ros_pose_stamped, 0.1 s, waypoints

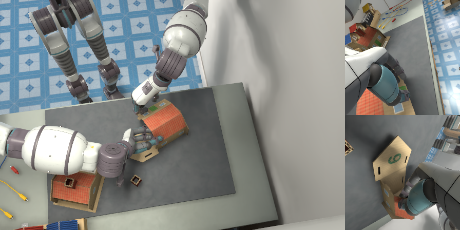R 655 49 955, 24 89 -39, -83 -3 -56, 0, tips 19 48 152, 26 65 153, 6 66 154. L 514 95 950, 3 12 -99, -4 99 12, 30, tips 21 -33 153, 30 -83 155, 6 -83 154. Base. Camera 979 -133 2147, -29 22 -93, 53 85 3
right_pose: {position: {x: 0.6553, y: 0.0491, z: 0.9550}, orientation: {x: -0.694, y: 0.462, z: 0.179, w: 0.523}}
right_gripper: {position: 0.0000}
right_thumb: {thumb_x: 0.0186, thumb_y: 0.0479, thumb_z: 0.1521}
right_index: {index_x: 0.0255, index_y: 0.0646, index_z: 0.1530}
right_middle: {middle_x: 0.0061, middle_y: 0.0655, middle_z: 0.1538}
left_pose: {position: {x: 0.5144, y: 0.0948, z: 0.9497}, orientation: {x: -0.018, y: 0.998, z: 0.060, w: 0.016}}
left_gripper: {position: 0.0299}
left_thumb: {thumb_x: 0.0214, thumb_y: -0.0326, thumb_z: 0.1534}
left_index: {index_x: 0.0297, index_y: -0.0832, index_z: 0.1550}
left_middle: {middle_x: 0.0060, middle_y: -0.0826, middle_z: 0.1540}
base: {forward: 0.0000, left: 0.0000, turn_left: 0.000}

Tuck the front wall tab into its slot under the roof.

right_pose: {position: {x: 0.6563, y: 0.0496, z: 0.9547}, orientation: {x: -0.693, y: 0.463, z: 0.180, w: 0.522}}
right_thumb: {thumb_x: 0.0260, thumb_y: 0.0804, thumb_z: 0.1374}
right_index: {index_x: 0.0291, index_y: 0.0448, index_z: 0.1436}
right_middle: {middle_x: 0.0068, middle_y: 0.0545, middle_z: 0.1482}
left_pose: {position: {x: 0.5290, y: 0.0954, z: 0.9095}, orientation: {x: -0.017, y: 0.997, z: 0.071, w: 0.002}}
left_gripper: {position: 0.0301}
left_thumb: {thumb_x: 0.0215, thumb_y: -0.0327, thumb_z: 0.1539}
left_index: {index_x: 0.0297, index_y: -0.0835, index_z: 0.1542}
left_middle: {middle_x: 0.0060, middle_y: -0.0839, middle_z: 0.1554}
base: {forward: 0.0001, left: -0.0003, turn_left: 0.001}
